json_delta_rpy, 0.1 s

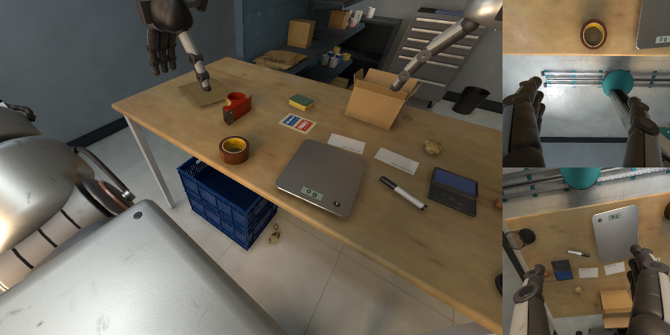R 558 16 347, 0 0 -100, 0 100 0, 126, tips 0 -75 145, 23 74 147, 0 74 147, -23 74 147. L 369 471 312, 0 0 -100, 0 -100 0, 126, tips 0 76 145, 23 -74 147, 0 -74 147, -23 -74 147. Base. Camera 111 52 495, 53 46 -71, 65 -76 0

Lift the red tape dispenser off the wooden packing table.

{"base": {"forward": -1.9, "left": 23.1, "turn_left": -0.9}}
